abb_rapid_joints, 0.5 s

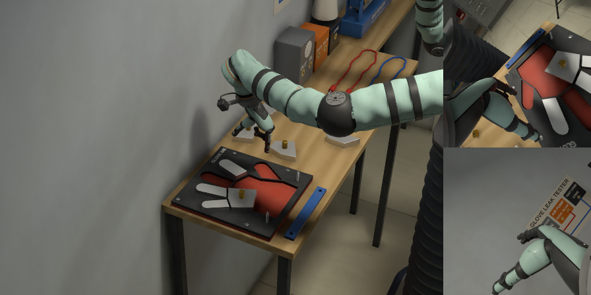R joints 44 15 -14 138 26 -91 149, 480 -73 482, 59 79 17, 81 -59 -5, 81, tips 13 -10 103, 18 89 104, 3 89 105. L joints 65 45 -53 61 126 -120 -106, 560 276 103, 38 -3 -92, 91 17 37, 52, tips 13 5 105, 13 -83 106, 6 -36 62. Torso joints 281. Base. Camera -44 1471 1096, 40 -69 -60, -87 -49 -2
T_ROB_R: MoveAbsJ [44.0,14.6,-13.7,138.2,26.0,-91.2,148.5], vmax, fine, tool0;
T_ROB_R: g_MoveTo 80.6;
T_ROB_R: Set_thumb [12.6,-10.2,103.3];
T_ROB_R: Set_index [17.8,89.0,104.3];
T_ROB_R: Set_middle [3.4,89.5,105.3];
T_ROB_L: MoveAbsJ [65.5,44.8,-53.1,60.6,125.9,-120.0,-105.9], vmax, fine, tool0;
T_ROB_L: g_MoveTo 51.7;
T_ROB_L: Set_thumb [12.8,4.5,104.8];
T_ROB_L: Set_index [12.8,-83.2,105.6];
T_ROB_L: Set_middle [5.6,-36.3,61.9];
Set_torso [281.0];
Set_base [0.0,0.0,0.0];

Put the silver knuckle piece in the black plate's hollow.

T_ROB_L: MoveAbsJ [70.1,37.4,-64.6,71.2,120.3,-135.2,-112.0], vmax, fine, tool0;
T_ROB_L: g_MoveTo 51.6;
T_ROB_L: Set_thumb [13.0,4.6,104.6];
T_ROB_L: Set_index [12.8,-83.1,105.7];
T_ROB_L: Set_middle [5.6,-36.4,62.0];
Set_base [0.0,0.1,0.0];
